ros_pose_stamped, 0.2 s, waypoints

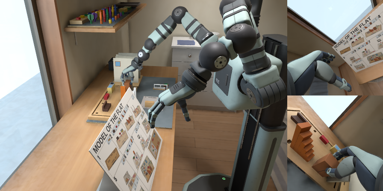R 519 -438 867, 1 3 -100, 96 -29 1, 28, tips 13 18 105, 20 58 106, 5 59 105, -8 36 47. L 434 356 1105, 0 0 -100, -100 0 0, 81, tips 13 10 103, 18 -89 104, 3 -89 105, -11 -90 102. Base. Camera 560 887 1458, -9 -88 -46, -99 11 -1
right_pose: {position: {x: 0.5188, y: -0.4384, z: 0.8673}, orientation: {x: -0.802, y: -0.598, z: -0.015, w: 0.008}}
right_gripper: {position: 0.0278}
right_thumb: {thumb_x: 0.0131, thumb_y: 0.0182, thumb_z: 0.1045}
right_index: {index_x: 0.0204, index_y: 0.0583, index_z: 0.1058}
right_middle: {middle_x: 0.0048, middle_y: 0.0588, middle_z: 0.1052}
right_ring: {ring_x: -0.0083, ring_y: 0.0359, ring_z: 0.0465}
left_pose: {position: {x: 0.4335, y: 0.3564, z: 1.1051}, orientation: {x: 0.707, y: -0.707, z: -0.001, w: 0.000}}
left_gripper: {position: 0.0806}
left_thumb: {thumb_x: 0.0126, thumb_y: 0.0103, thumb_z: 0.1033}
left_index: {index_x: 0.0177, index_y: -0.0890, index_z: 0.1043}
left_middle: {middle_x: 0.0033, middle_y: -0.0895, middle_z: 0.1053}
left_ring: {ring_x: -0.0105, ring_y: -0.0901, ring_z: 0.1021}
base: {forward: 0.0000, left: 0.0000, turn_left: 0.000}

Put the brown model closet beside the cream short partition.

right_pose: {position: {x: 0.5193, y: -0.4381, z: 0.8672}, orientation: {x: -0.801, y: -0.598, z: -0.015, w: 0.009}}
right_gripper: {position: 0.0345}
right_thumb: {thumb_x: 0.0130, thumb_y: 0.0137, thumb_z: 0.1046}
right_index: {index_x: 0.0205, index_y: 0.0628, index_z: 0.1056}
right_middle: {middle_x: 0.0048, middle_y: 0.0632, middle_z: 0.1054}
right_ring: {ring_x: -0.0082, ring_y: 0.0350, ring_z: 0.0473}
left_pose: {position: {x: 0.4336, y: 0.3561, z: 1.1052}, orientation: {x: 0.707, y: -0.707, z: 0.000, w: 0.000}}
base: {forward: -0.0001, left: 0.0003, turn_left: 0.000}
